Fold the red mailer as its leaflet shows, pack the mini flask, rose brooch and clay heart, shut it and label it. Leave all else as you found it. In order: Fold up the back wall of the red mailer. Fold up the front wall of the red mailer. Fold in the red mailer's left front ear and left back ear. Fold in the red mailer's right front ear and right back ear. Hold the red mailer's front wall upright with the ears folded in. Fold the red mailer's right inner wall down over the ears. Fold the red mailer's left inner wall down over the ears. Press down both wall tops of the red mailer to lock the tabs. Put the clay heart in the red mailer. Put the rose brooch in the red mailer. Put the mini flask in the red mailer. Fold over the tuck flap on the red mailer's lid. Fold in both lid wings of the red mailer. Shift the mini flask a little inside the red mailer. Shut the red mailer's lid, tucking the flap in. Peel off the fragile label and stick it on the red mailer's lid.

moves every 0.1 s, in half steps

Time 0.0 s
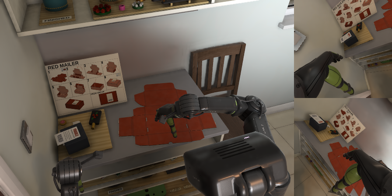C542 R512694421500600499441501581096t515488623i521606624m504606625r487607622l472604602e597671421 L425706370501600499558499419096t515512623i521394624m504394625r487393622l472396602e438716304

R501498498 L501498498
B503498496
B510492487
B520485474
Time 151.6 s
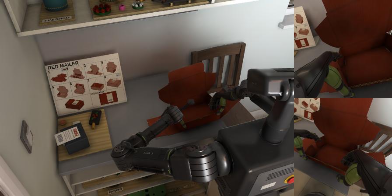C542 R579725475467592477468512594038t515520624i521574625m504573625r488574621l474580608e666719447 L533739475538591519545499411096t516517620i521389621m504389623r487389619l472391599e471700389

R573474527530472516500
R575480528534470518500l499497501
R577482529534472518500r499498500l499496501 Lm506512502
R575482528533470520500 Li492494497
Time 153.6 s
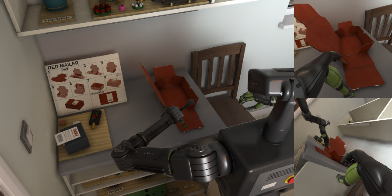C542 R627741498425564513437424511039t515520624i521574625m504573625r487574622l472576609e685729419 L533740475538591519546500411096t515517620i520387620m505391624r487389619l472391599e471700389

Lm502494498
Li499507502m501494498
Li499506502
hold
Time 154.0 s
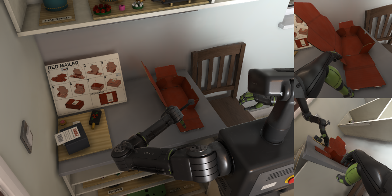C542 R627741498425565513436424511039t515520624i521574625m504573625r487574622l472576609e685728420 L533740475538591519546500411096t515517620i520392622m504387622r487389619l472391599e471700389

R499496497
Li499501501
R499498497 Lm501499500
Li499500500
Li499500500m501500500
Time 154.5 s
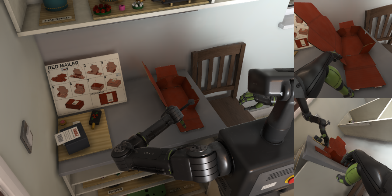C542 R627741498425565513436424511039t515520624i521574625m504573625r487574622l472576609e685728419 L533739475538591519545500411096t515517620i520392623m504386622r487389619l472391599e471700389

L500496496t500506497i499490494m501492494r500492495l500493494
L500490487t500514492i499480485m501480484r500481485l498484485
L498484479t499518488i499479483m501481484r500482486
L498480475t500513490i499485485m501487486
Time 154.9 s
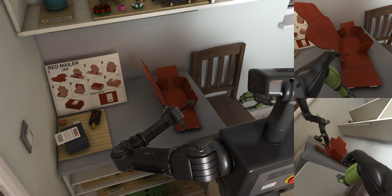C542 R627741498425565513436424511039t515520624i521574625m504573625r487574622l472576609e685728419 L533738472538591519545500411096t515529614i521375611m504370610r487373608l471379588e470700388

L498476475t499507493i500488487m501492490
L502468477t500503496i500492491
L503464479m502498497
L502460481i499499499m501501501
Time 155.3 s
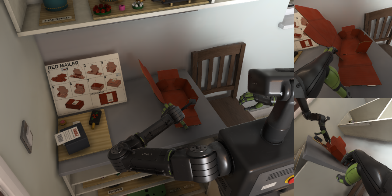C542 R627741498425565513436424511039t515520624i521574625m504573625r487574622l472576609e685728419 L534732468538591519546500411096t515537607i521364598m504363600r487369605l470376585e468697386

L503464484i499499500m501502503
L502478490i499502504m501502504
hold
Li499505506m501503504
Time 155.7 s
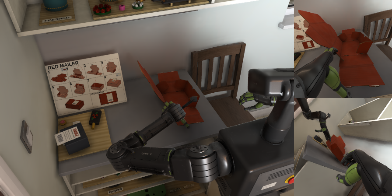C542 R627741498425565513436424511039t515520624i521574625m504573625r487574622l472576609e685728419 L534727466538591519546500411096t515537606i521365601m504365604r487369605l470376585e467695386

L501498498i499505505m501503504
Li499505505m502503504
Li499504504m502502502
Li499503503
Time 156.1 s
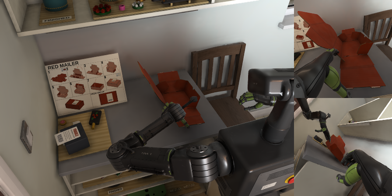C542 R627741498425565513436424511039t515520624i521574625m504573625r487574622l472576609e685728419 L534727466538591519545499411096t515537606i521370607m504370609r487369605l470376585e468695386

hold
hold
R472484485501498489500 L501510494e497498497
R444470470499494478500e525482498 L501520489
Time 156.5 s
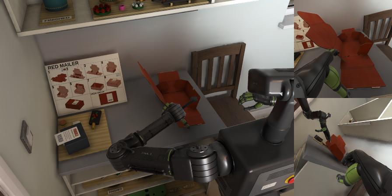C542 R625740497427567512434426511039t515520624i521574625m504573625r487574622l472576609e686728419 L534728465538591519545499411096t515537606i521371608m504371609r487369605l470376585e467695386

R424460459499492469500 L499524488m501499499
R413456454499492464500 L501526489i498501500
R410454452497492463500 L501526489
R409454454497492463500 L501524489i498500499
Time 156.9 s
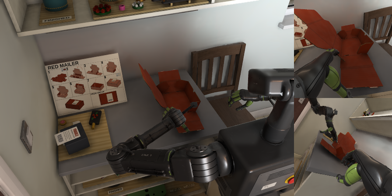C542 R608731488446584507416446507039t515520624i521574625m504573625r487574622l472576609e691721424 L534734463538591519545499411096t515537606i521371608m504370609r487369605l470376585e467697384

R409456454499492464500 L501524489i499500499m501498499
R408460456499492464500 L501524489
R408474464499492469500 L501526489i499500500
R407490473498494475500 L502524490
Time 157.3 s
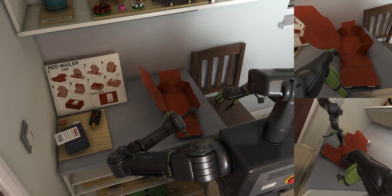C542 R588724479470595503404470501039t515520624i521574625m504573625r487574622l472576609e682715441 L535740461538591519545499411096t515537606i521371607m504369608r487369605l470376585e468700381

R411508479499496482500 L502512492i499500500
R414518485500496487500 Li499500500
R417520488500498487500 Lm501500500
R415522489500498487500 Lm501501500
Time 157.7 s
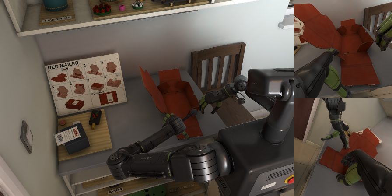C542 R571727476482598501402482499039t515520624i521574625m504573625r487574622l472576609e663716451 L535742460538590519545500411096t515537606i521370607m504369608r487369605l470376585e468701380

R415522488500496487500
R418522487500496487500 Lm501501501
R426528488501498489500
R441538490502498492500
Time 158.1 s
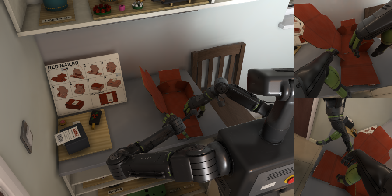C542 R551734473494600500400494496039t515520624i521574625m504573625r487574622l472576609e644715455 L535742460538590519545500411096t515537606i521370607m504369608r487369605l470376585e468701380

R465546495 L503498499
R487548499501500498500
R500548500 Li499500501
R503542499
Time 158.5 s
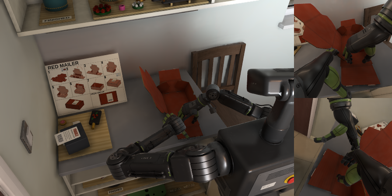C542 R546745472497600500400497496039t515520624i521574625m504573625r487574622l472576609e640718453 L535742460538590519545500411096t515537606i521370607m504369608r487369605l470376585e468701380

R503536497 Lm501501500
R503524499
R503512499 Li499500500
Rt500501501
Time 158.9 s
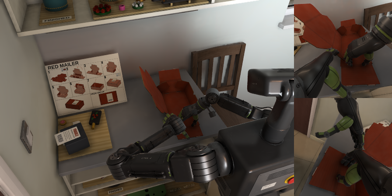C542 R546750472497600500400497496039t515520624i521574625m504573625r487574622l472576609e640719451 L535742460538590519545500411096t515537606i521370607m504370608r487369605l470376585e468701380

hold
Li500501500
L503498497
L507494485i500501499
